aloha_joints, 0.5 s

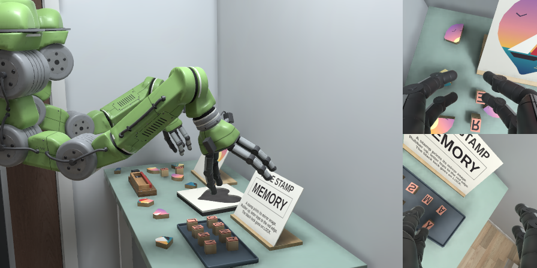R joints 17 -7 76 62 145 129 155, 588 -304 990, 48 5 -88, 74 -56 37, 126, tips 18 -74 147, 18 74 147, -18 74 147, -18 -74 147. L joints 30 -32 86 62 147 110 -132, 489 417 895, 39 17 -91, 39 -92 0, 36, tips 18 26 146, 18 -26 146, -18 -26 146, -18 26 146. Torso joints 652. Base. Camera 395 -1426 1337, 9 97 -21, 100 -9 -2
[0.521, -0.566, 1.502, 1.075, 2.570, 1.919, -2.298, 0.29, 0.018, 0.026, 0.146, 0.018, -0.026, 0.146, -0.018, -0.026, 0.146, -0.018, 0.026, 0.146, 0.301, -0.129, 1.320, 1.079, 2.528, 2.259, 2.697, 1.00, 0.018, -0.074, 0.147, 0.018, 0.074, 0.147, -0.018, 0.074, 0.147, -0.018, -0.074, 0.147, 0.652, 0.000, 0.000, 0.000]

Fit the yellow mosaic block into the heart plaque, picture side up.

[0.654, -0.364, 1.335, 0.959, 2.620, 1.810, -2.241, 0.29, 0.018, 0.026, 0.146, 0.018, -0.027, 0.147, -0.018, -0.027, 0.147, -0.018, 0.027, 0.147, 0.302, -0.138, 1.348, 1.056, 2.532, 2.254, 2.699, 1.00, 0.018, -0.074, 0.147, 0.018, 0.074, 0.147, -0.018, 0.074, 0.147, -0.018, -0.074, 0.147, 0.650, 0.000, 0.000, 0.000]
